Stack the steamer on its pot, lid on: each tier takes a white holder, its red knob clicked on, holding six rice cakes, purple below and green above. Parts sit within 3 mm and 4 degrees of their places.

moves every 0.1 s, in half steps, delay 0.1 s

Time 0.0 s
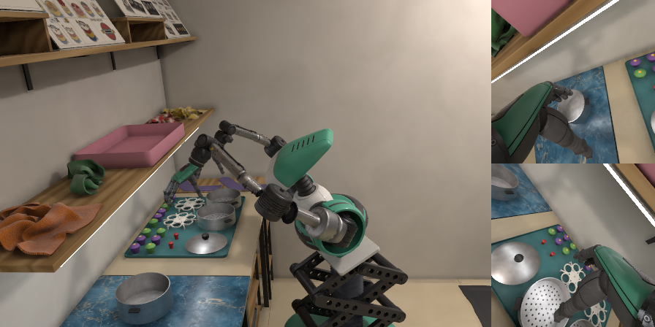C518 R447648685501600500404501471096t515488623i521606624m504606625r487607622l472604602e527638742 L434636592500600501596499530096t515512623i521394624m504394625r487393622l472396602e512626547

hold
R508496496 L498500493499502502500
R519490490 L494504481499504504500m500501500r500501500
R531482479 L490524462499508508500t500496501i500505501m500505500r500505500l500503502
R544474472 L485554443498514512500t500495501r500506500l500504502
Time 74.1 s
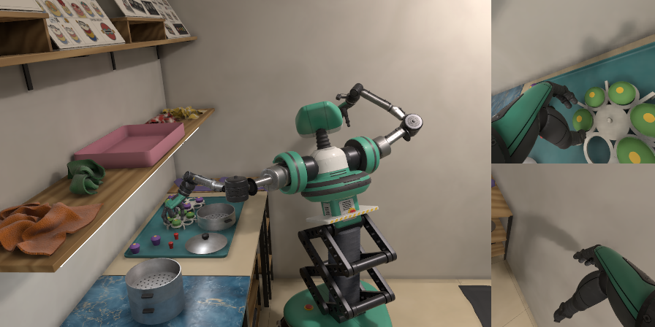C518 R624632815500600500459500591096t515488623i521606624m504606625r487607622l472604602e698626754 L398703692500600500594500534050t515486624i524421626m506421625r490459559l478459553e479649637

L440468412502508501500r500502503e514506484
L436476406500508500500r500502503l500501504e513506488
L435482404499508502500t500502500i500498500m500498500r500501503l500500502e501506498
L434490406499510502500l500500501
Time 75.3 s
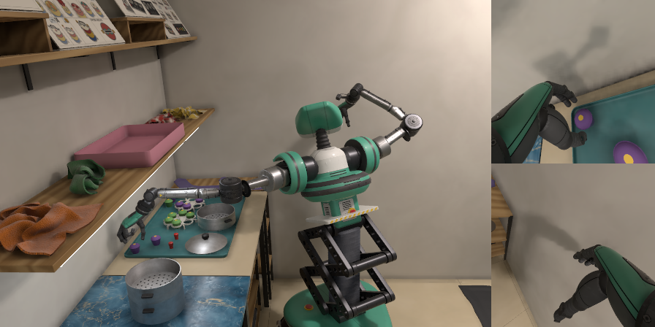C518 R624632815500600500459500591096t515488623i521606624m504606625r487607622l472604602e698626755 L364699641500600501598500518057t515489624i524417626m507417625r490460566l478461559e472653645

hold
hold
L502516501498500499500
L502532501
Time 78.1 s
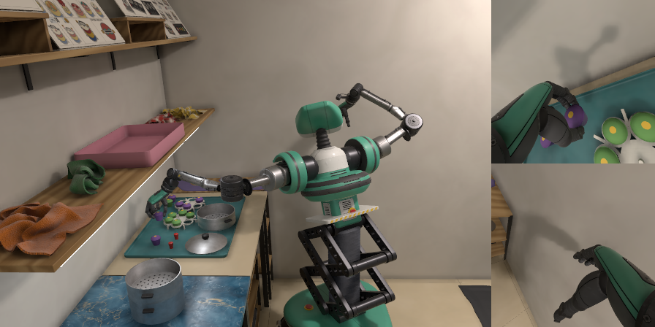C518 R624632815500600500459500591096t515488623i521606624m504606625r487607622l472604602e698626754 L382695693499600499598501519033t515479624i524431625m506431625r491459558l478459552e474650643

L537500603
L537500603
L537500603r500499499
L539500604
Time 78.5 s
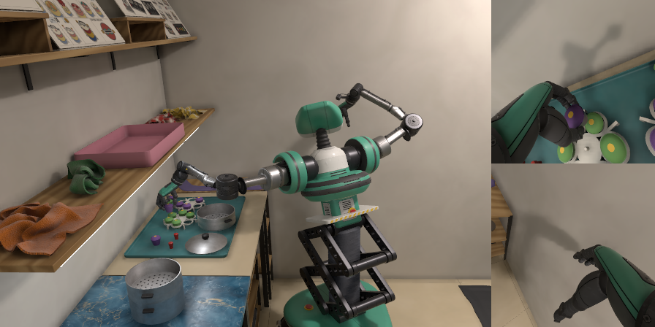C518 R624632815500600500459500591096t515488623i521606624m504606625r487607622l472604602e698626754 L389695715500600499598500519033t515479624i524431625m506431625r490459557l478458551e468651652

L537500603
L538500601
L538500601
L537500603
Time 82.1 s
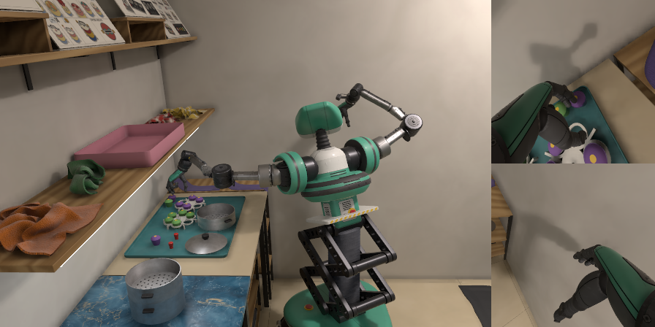C518 R624632815500600500459500591096t515488623i521606624m504606625r487607622l472604602e698626755 L390699773510600501599491489055t515488624i524418625m506418625r490460565l479461559e460656700

L451506512498520516500e508502531
L467510509500514513500
L483508505
hold
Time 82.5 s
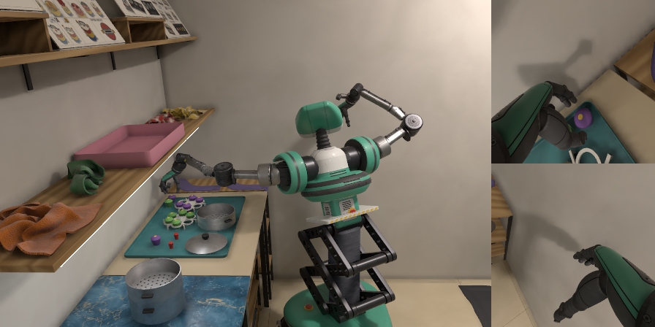C518 R624632815500600500459500591096t515488623i521606624m504606625r487607622l472604602e698626754 L380700775501600500597499475056t515489624i524418625m506417625r490460566l479461560e462656707

hold
hold
L498514499
L498528499
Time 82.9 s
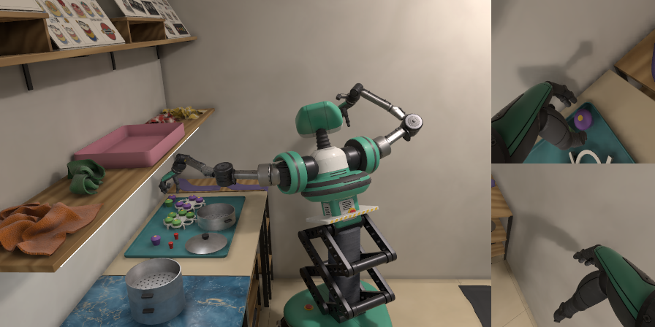C518 R624632815500600500459500591096t515488623i521606624m504606625r487607622l472604602e698626754 L380700775500600500597500475056t515489624i524418625m506417625r490460566l479461560e462656707

L500536500
L500530500t500497500i500503500m500502500
L500520500t500495500i500505500m500505500
L500508500t500495500i500505500
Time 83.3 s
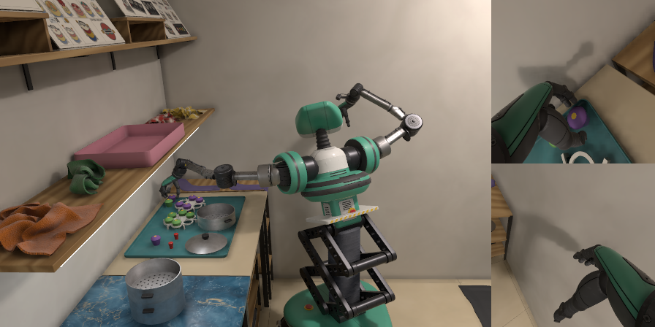C518 R624632815500600500459500591096t515488623i521606624m504606625r487607622l472604602e698626754 L380707775500600500597500475054t515488624i524419625m506418625r490460566l479461560e462659707

L500502500t500495500i500505500m500505500
Lt500496500i500505500m500505500
Lt500496500i500505500
Li500505500m500504500
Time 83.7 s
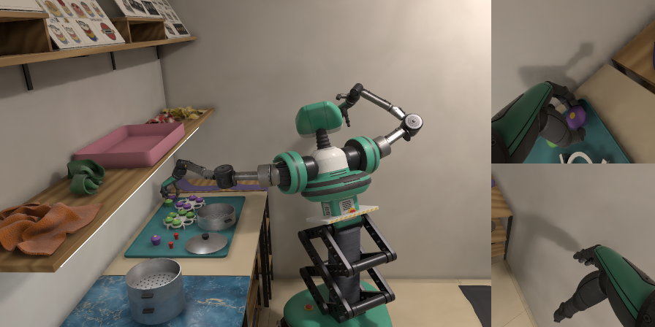C518 R624632815500600500459500591096t515488623i521606624m504606625r487607622l472604602e698626754 L379708775500600500597500476043t515483624i524425625m506424625r490460566l479461560e462659708

Lt500501500i500502500m500504500
L501496498i500499500m500504500
L503482499t500499500i500501500m500499500
L506466494502502501500t500492499i500504499m500501499r500500499l500500499
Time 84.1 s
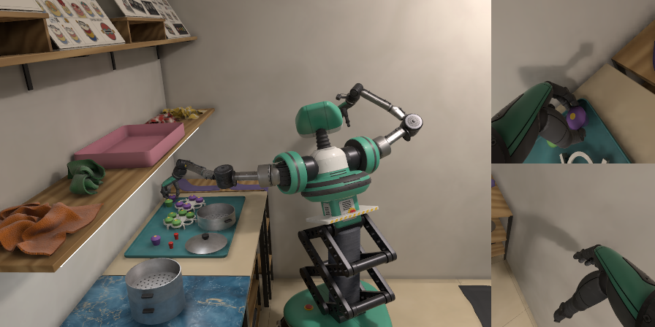C518 R624632815500600500459500591096t515488623i521606624m504606625r487607622l472604602e698626754 L380708775500600500597500475041t515483624i524427625m506428625r490460566l479461560e462659707

L527462480502510501500t501486498i499507499m500503499r500500497l500500497
L548468462500516500500t501485497i499508498m500507498l501500497
L563482451498518499500t501486498r500500497
L565496449499520497500t501486498i499509499r500500497l501499498
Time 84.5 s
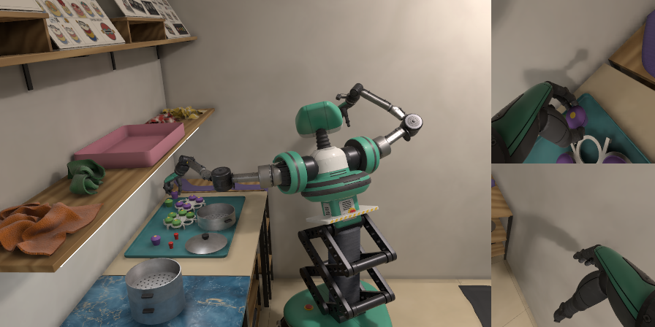C518 R624632815500600500459500591096t515488623i521606624m504606625r487607622l472604602e698626755 L386700770499600500595501468037t515480624i524428625m506428625r490460563l479461557e460658695

L550508463501516498500l501500498
L529514479501510498500r500500497l500500498
L514512490r500500497l500500498
L505504498
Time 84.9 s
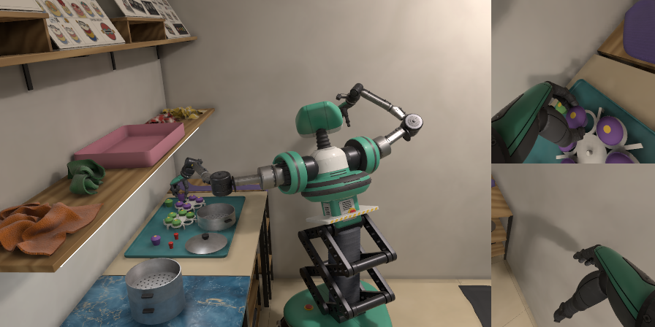C518 R624632815500600500459500591096t515488623i521606624m504606625r487607622l472604602e698626754 L395702763499600501591501459037t515481624i524428626m506429625r491460560l479461555e460657679

Li499508498r500499498l500499498
hold
L500500500
L502510501498500499500r499499498l500499499
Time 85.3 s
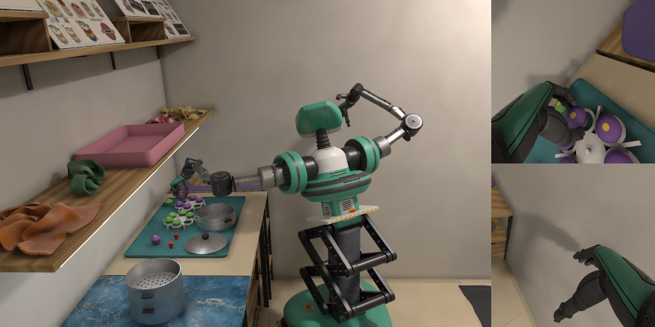C518 R624632815500600500459500591096t515488623i521606624m504606625r487607622l472604602e698626754 L396702763500600500591501459037t515481624i524428626m506429625r491459558l479460552e460657678

L504520501
L504522501
L502520501t501489498i499506499m500505499r500499500
L502514501t500496500i500502500m500502500r500500501
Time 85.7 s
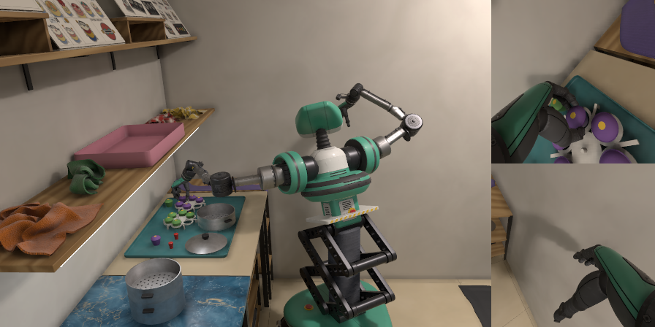C518 R624632815500600500459500591096t515488623i521606624m504606625r487607622l472604602e698626754 L396706764500600500591500459037t515481624i524428626m506429625r490458556l478459552e460658679

Lt500501500i500499500m500499500
L500502500t500501500i500499500m500499500
Lt500502500i500498500m500498500
Lt500502500i500498500m500497500
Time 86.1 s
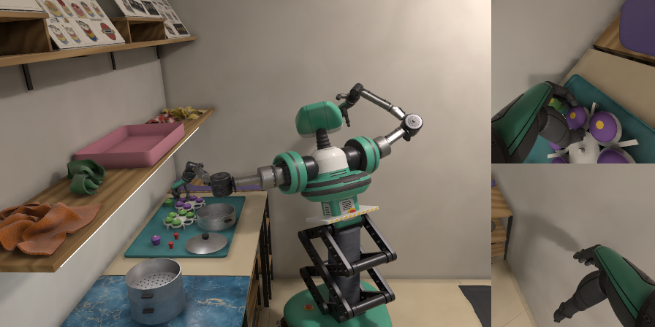C518 R624632815500600500459500591096t515488623i521606624m504606625r487607622l472604602e698626754 L396707764500600500591500459041t515483624i524427626m506427625r490459557l478459552e460658679

L500496500t500505500i500493500m500494500r500500501l500501501
L500484500r500502503l500500503
L494470498t500501500i500498500m500498500r500501506l500501504
L472464494t500501500i500498500m500497500l500501502
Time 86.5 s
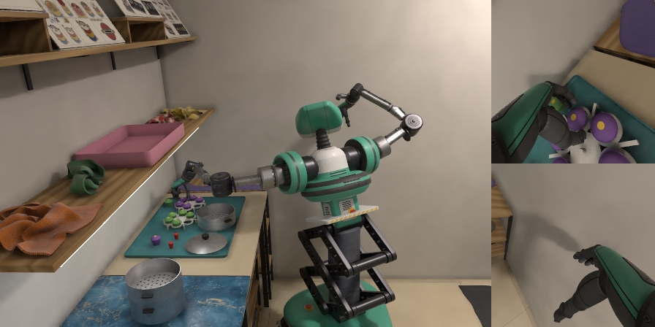C518 R624632815500600500459500591096t515488623i521606624m504606625r487607622l472604602e698626754 L396705764500600500591500459051t515487624i524421626m506422625r490460559l478459554e460658679

L448466490i500498500m500497500r500500503l501502503
L434480489t500502500i500497500m500496500r500500502l501501503e495494537
L429494489m500498500r500500502l501501504e498494542
L442500490t500502500i500498500m500498500r500500502l500500502
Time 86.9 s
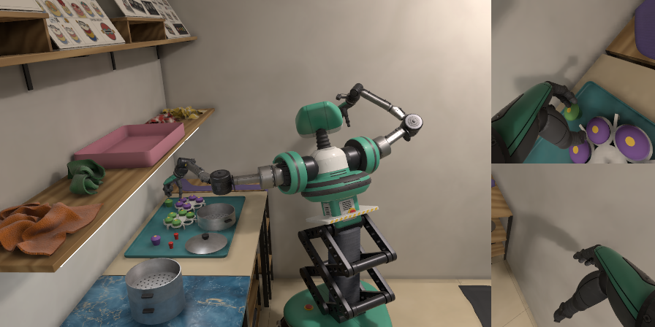C518 R624632815500600500459500591096t515488623i521606624m504606625r487607622l472604602e698626755 L385700762501600500591499459054t515488624i524419626m506418625r490460564l479461557e459657683

L460500492m500499500r500500502l500500501
L481500495l500500501
hold
hold
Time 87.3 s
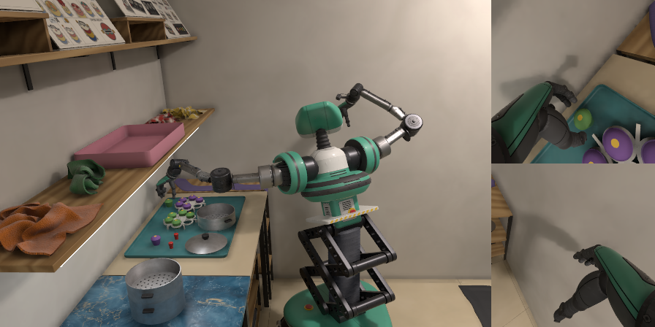C518 R624632815500600500459500591096t515488623i521606624m504606625r487607622l472604602e698626754 L378700760501600500591499459057t515489624i524417626m506417625r490460566l479461559e459657690

hold
L498512499
L497526501
L499532502
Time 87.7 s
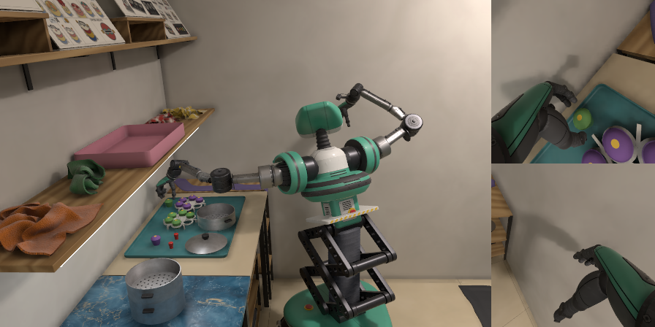C518 R624632815500600500459500591096t515488623i521606624m504606625r487607622l472604602e698626754 L378702760500600500591500459057t515489624i524417626m506417625r490460566l479461560e459657690

L500530500t500497500i500502500m500503500
L501518498t500495500i500505500m500505500
L501508498
Lt500496500i500505500m500505500
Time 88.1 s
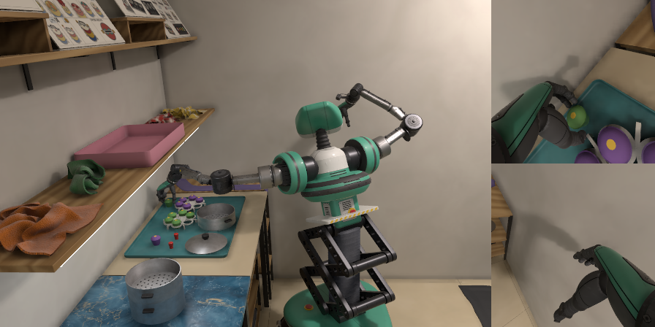C518 R624632815500600500459500591096t515488623i521606624m504606625r487607622l472604602e698626755 L378707760500600500591500459051t515486625i524420626m506421625r490460566l479461560e459659690

Lt500496500i500506500m500505500
Lt500496500i500506500m500505500
Lt500496500i500506500m500505500
Lt500496500i500507500m500505500
